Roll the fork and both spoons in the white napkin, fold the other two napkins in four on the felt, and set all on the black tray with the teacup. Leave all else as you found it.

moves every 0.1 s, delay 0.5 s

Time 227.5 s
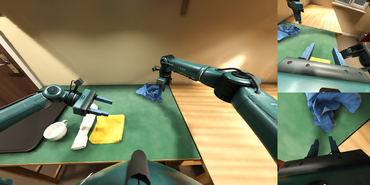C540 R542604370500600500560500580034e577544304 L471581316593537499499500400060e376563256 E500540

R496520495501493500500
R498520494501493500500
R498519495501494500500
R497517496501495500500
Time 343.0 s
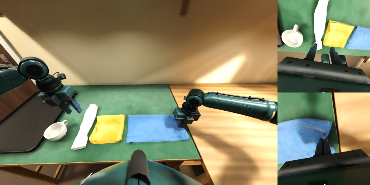C540 R561621319497600500600503499002e621550274 L431586314518598500598482499043e373546258 E500540

R488482500500500497500
R486482500500500496500e490490513
R484482500500500496500e486488516
R483483500499500496500e485490516
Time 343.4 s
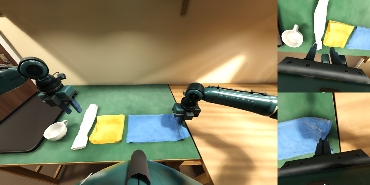C540 R558613319500600500600500499002e619548277 L431586314518598500598482499043e373546258 E500540

R483485500499500496500
R482487500500500497500
R481490501500500497500
R481492500500500496500
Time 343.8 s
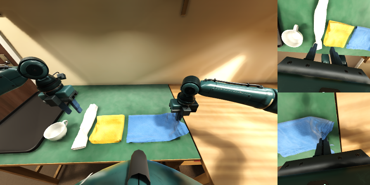C540 R553605319505600500600495499002e614544283 L431586314517598500598483499043e373546258 E500540

R479493500500500496500
R478493500500500497500
R478494500500500497500
R479495500500500497500
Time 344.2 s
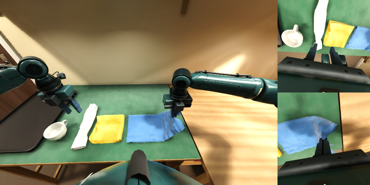C540 R545598319511599500599489499002e607541290 L431585314518598500598482499043e373546258 E500540

R479496500500500497500
R479498500500500497500
R479501500500500497500
R479504501500500497500
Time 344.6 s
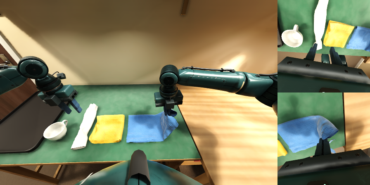C540 R536595319516599500599484499002e597539296 L431585314517598500598483499043e373546258 E500540

R478508500501500496500
R478512500501500496500
R479513500500500497500
R480514500500500497500
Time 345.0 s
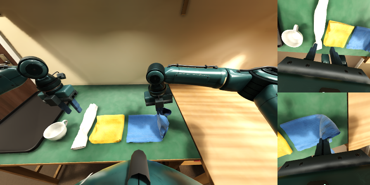C540 R525594319522598499598478499002e586538301 L431585314517598500598483499043e373546258 E500540

R482513500500499497500
R485512500500499498500e481504502
R489509500500500499500e487502501
R493506500e490500501
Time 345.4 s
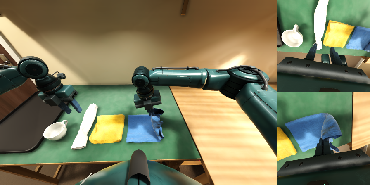C540 R517598319527596500596473499002e574541304 L431585314517598500598483499043e373546258 E500540

R496503500e495501500 Le499499499
R499500499500500500500
hold
hold
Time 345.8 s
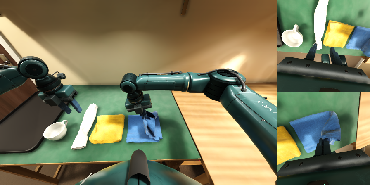C540 R509603320531595500595469500002e565543305 L431586314518598500598482499043e373546258 E500540

R500500501
hold
R500500500
hold
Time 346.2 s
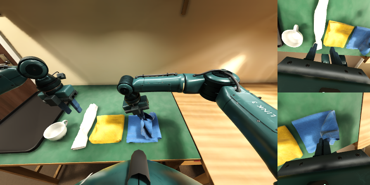C540 R508604319531595500595469499002e564543306 L431586314518598500598482499043e373546258 E500540

hold
R498502500500500499500
R496505500
R493508500500500498500
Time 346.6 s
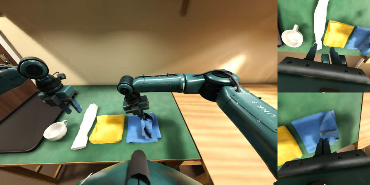C540 R508604320531595500595469499002e564543305 L431586314518598500598482499043e373546258 E500540

R491511500500500498500
R489513500500500497500
R488515500500500497500
R487515500500500497500
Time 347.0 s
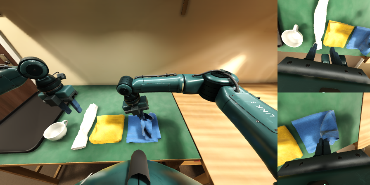C540 R507605319532595500595468499002e563544306 L431586314518598500598482499043e373546258 E500540

R487515500500500497500
R488514500500500497500
R490512500500500497500
R493509499
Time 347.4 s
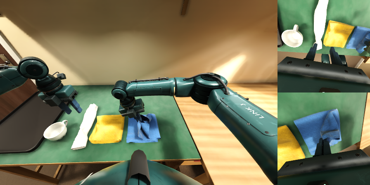C540 R502612320536593499593464499002e555547305 L431586314518598500598482499043e373546258 E500540

R495506500
R497503500501500500500
hold
hold
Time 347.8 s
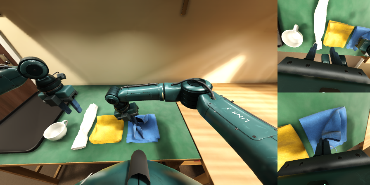C540 R497617320540592499592460499002e547551304 L431586314518598500598482499043e373546258 E500540

hold
hold
hold
R499501500500500499500
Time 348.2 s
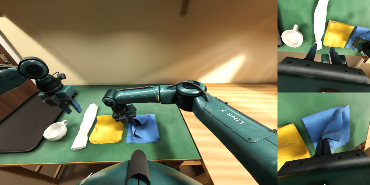C540 R496619319541591500591459499002e545552303 L431586314518598500598482499043e373546258 E500540

R497503500500500497500
R495505500500500495500
R494506500500500495500
R495505499500499496500
R496503499500500497500
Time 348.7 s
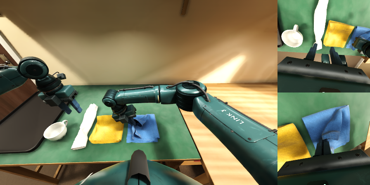C540 R496619320541591500591459499002e544552303 L431586314518598500598482499043e373546258 E500540

R498502500500500498500
hold
hold
hold
